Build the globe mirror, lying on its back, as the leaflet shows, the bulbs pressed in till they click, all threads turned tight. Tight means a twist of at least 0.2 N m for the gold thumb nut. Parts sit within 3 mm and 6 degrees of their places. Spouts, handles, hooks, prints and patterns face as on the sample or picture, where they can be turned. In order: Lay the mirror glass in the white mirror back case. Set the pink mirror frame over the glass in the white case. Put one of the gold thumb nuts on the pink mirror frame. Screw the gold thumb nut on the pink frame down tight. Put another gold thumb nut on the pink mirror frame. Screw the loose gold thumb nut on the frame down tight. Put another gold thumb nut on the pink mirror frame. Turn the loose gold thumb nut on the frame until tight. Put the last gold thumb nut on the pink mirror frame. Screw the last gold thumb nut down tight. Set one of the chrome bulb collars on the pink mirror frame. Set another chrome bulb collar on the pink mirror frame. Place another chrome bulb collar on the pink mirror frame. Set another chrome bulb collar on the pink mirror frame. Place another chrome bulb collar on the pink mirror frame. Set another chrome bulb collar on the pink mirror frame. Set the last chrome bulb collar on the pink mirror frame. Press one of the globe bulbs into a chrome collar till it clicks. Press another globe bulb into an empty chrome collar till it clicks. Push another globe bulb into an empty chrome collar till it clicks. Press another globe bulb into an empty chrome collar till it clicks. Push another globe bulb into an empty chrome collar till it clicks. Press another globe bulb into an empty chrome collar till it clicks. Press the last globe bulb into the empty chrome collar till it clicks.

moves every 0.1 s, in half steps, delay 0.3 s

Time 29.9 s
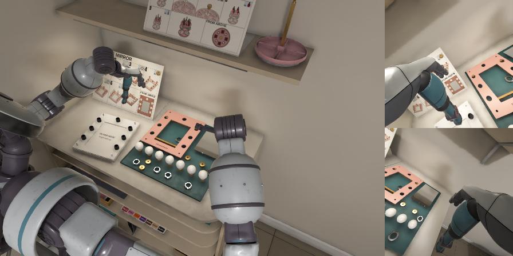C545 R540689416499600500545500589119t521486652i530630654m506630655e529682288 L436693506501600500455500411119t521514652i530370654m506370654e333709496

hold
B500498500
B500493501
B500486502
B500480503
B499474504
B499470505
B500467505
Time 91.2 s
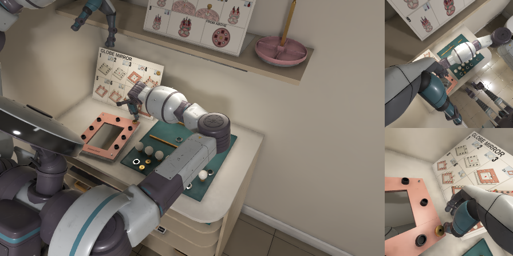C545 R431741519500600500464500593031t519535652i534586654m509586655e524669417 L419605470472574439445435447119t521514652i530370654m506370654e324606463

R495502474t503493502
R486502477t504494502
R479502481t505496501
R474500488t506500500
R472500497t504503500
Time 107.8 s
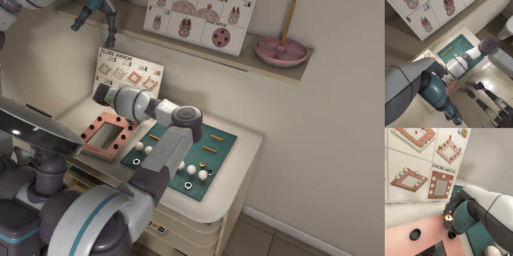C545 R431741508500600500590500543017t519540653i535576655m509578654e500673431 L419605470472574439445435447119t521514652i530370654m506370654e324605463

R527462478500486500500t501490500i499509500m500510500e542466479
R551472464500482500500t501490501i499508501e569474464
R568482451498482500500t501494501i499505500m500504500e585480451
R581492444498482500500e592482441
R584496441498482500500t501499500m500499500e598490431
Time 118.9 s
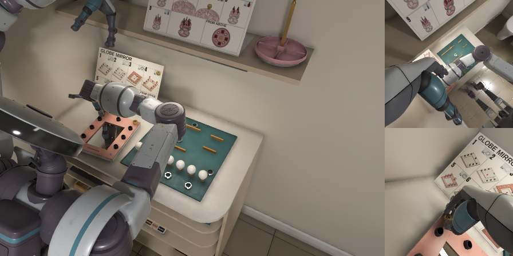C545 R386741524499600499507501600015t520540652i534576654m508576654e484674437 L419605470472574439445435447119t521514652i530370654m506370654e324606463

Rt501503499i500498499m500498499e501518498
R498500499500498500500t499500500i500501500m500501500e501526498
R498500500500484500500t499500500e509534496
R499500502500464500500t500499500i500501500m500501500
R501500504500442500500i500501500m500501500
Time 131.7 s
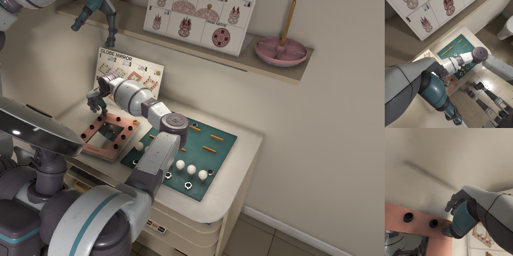C545 R381741525501600499418501557043t522523654i534586654m509587654e486686435 L419605470472574439445435447119t521514652i530370654m506370654e324605463

R490500525t496509498
R501500529t494507499
R509500529
R516500523t497500500
R516500514t499497500
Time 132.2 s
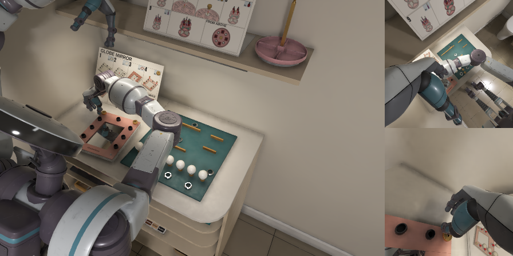C545 R375741529500600499418501557034t524532652i534586654m509587654e480686438 L419605470472574439445435447119t521514652i530370654m506370654e324605463

R520500507t500495501
R523500502t501495501
R524500496
R522500488t502493501
R518502481t502492501
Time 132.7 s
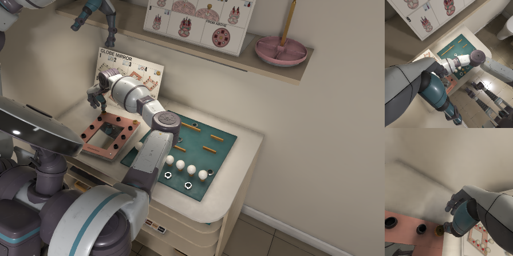C545 R380741533500600500417501556031t520535652i534586654m509587654e478686438 L419605470472574439445435447119t521514652i530370654m506370654e324605463

R510502475t503492501e527496493
R501502473t504494501
R493500473t505497501
R486500477t505500501
R481500484t504502500
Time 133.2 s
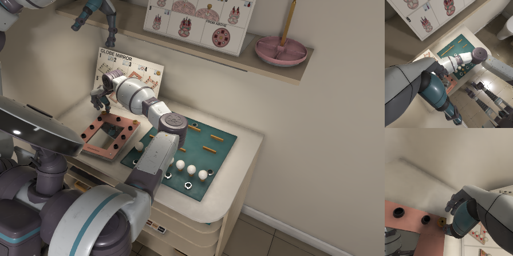C545 R385741530500600500418500557039t519527653i534586654m509587654e485687436 L419605470472574439445435447119t521514652i530370654m506370654e324605463

R477500491t503505500
R474500496t501506500
R476500504t499507499
R478500512t498508499
R483500521t497508499
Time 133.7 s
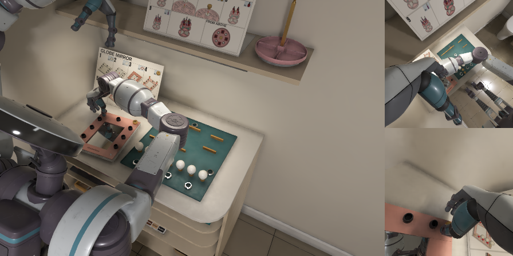C545 R380741525500600500418501557042t525524654i534586654m509587654e486686436 L419605470472574439445435447119t521514652i530370654m506370654e324605463

R490502525t496507499
R499502527t495505499
R509502527t494503499e486494503
R516500523t496500499
R519500516t497498500
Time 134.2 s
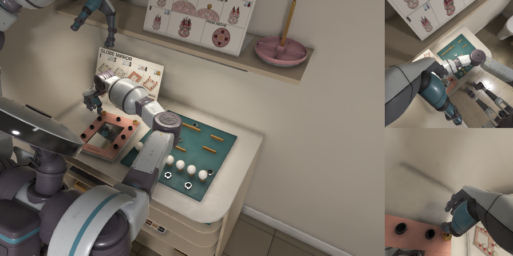C545 R376741529500600499418501557034t525532653i534586654m509587654e480687437 L419605470472574439445435447119t521514652i530370654m506370654e324605463

R521500509t498496500
R524500504t499495501
R524500496t500495501
R522502488t501494501
R516500481t502496501
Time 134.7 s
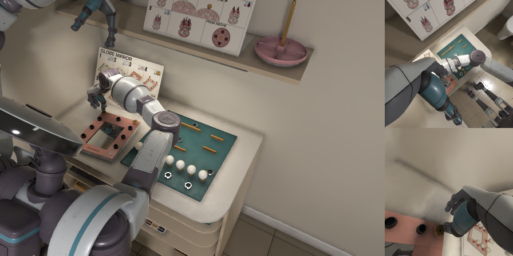C545 R380741534500600500418501557032t519534652i534586654m509587654e478686438 L419605470472574439445435447119t521514652i530370654m506370654e324605463

R510500475t503496501
R501500473
R495500474t505498501
R503500479e519494495
R512500484t504502500
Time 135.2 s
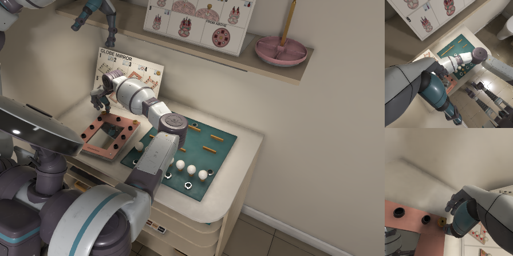C545 R385741530500600500418500557038t518528653i534586654m509587654e485687436 L419605470472574439445435447119t521514652i530370654m506370654e324605463

R512500491t501503499
Rt499503499
hold
hold
R482500501
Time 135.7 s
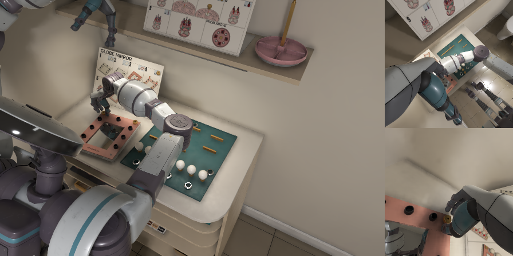C545 R386741525500600500417500556037t523529653i534586654m509587654e490686434 L419605470472574439445435447119t521514652i530370654m506370654e324605463

R467500500
R465500501
R469500502
R473500507t500506499
R476502512t499509499
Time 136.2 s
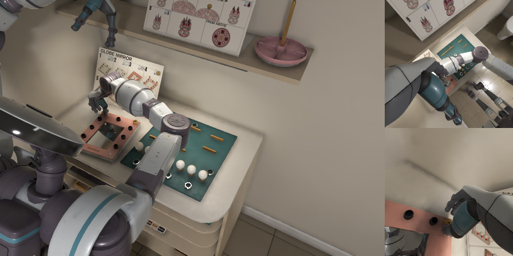C545 R382741525500600499418501557040t522526654i534586654m509587654e488687435 L419605470472574439445435447119t521514652i530370654m506370654e324605463

R483502521t497510499
R491502527t496509499
R499502529t494507499
R507502527t493504499e486494503
R514500523t497499500
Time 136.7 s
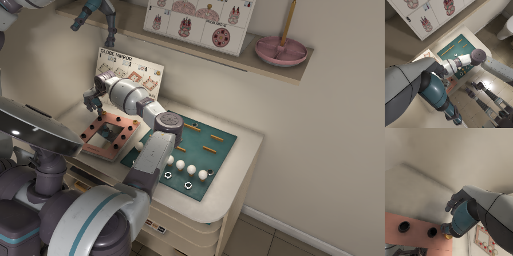C545 R376741527500600499418501557036t526530653i534586654m509587654e481687437 L419605470472574439445435447119t521514652i530370654m506370654e324605463

R519498516t501496500
R520500507t502495500
R523500502
R526500495t501494501
R526500487t501493502
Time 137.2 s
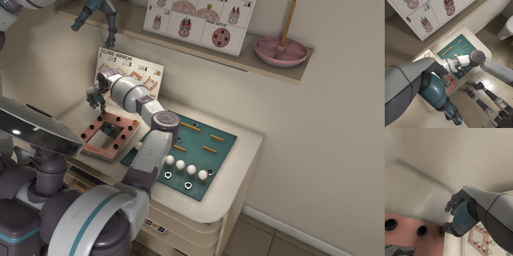C545 R379741533500600499418501557032t520534652i534586654m509587654e478686438 L419605470472574439445435447119t521514652i530370654m506370654e324605463

R520502480t501492502
R510502475t502492502
R501502473t503494501
R493502473t504497501
R486500479t503500500e508494498
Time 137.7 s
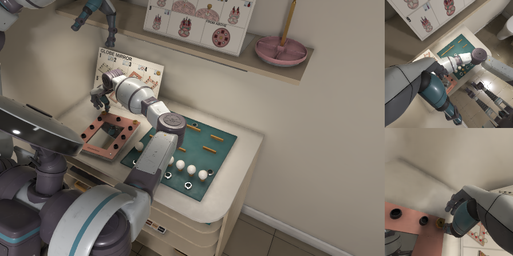C545 R385741531500600500418500557036t519530653i534586654m509587654e483687436 L419605470472574439445435447119t521514652i530370654m506370654e324605463

R481500482t503502500e500492502
R477500490t502504499
R475502498t501505499
R475498506t500507499
R479500514t498507499
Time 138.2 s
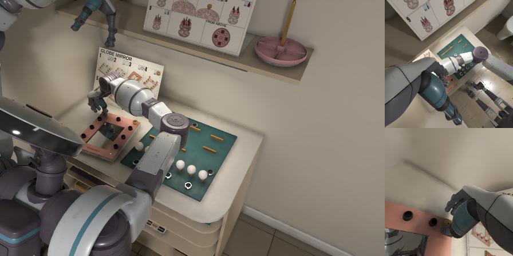C545 R382741525501600500418501557042t523524654i534586654m509587654e487686435 L419605470472574439445435447119t521514652i530370654m506370654e324605463

R485500520t497507499
R490500525t496507499
R499500529t494505499
R507502529t493504499
R517502525t495500500
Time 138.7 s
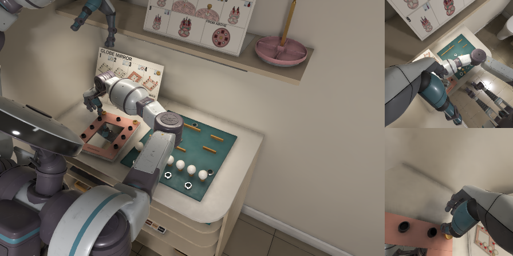C545 R376741528500600499418501557036t526530653i534586654m509587654e481686437 L419605470472574439445435447119t521514652i530370654m506370654e324605463

R519502516t498498500
R523500509t500496501
R525500502t501495501e519496495
R524500496t502495501e523494494
R522500488t502494501
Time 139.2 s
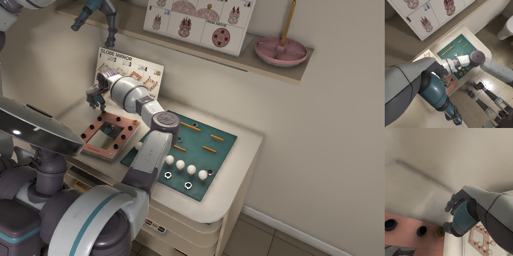C545 R379741533500600499418501557032t520534652i534586654m509587654e477687438 L419605470472574439445435447119t521514652i530370654m506370654e324605463

R517502479t502492501
R511502472t502498501m500499500
R512500466t503501500i500501500
R509500465t503507499i500499500m500498499
R507500478t502511498i499497500m500497499
